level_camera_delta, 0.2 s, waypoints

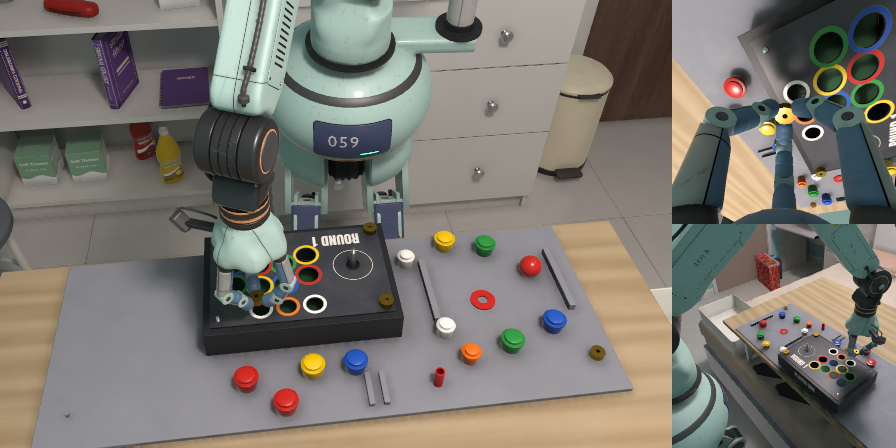R -103 692 570, 0 100 0, 71 0 70, 15, tips 0 -14 146, 14 9 145, -14 8 145. Base. Camera 1583, 0 70 71, 100 -1 0

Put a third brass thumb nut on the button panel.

R455501498500484501485t500511494i488492493m513493493
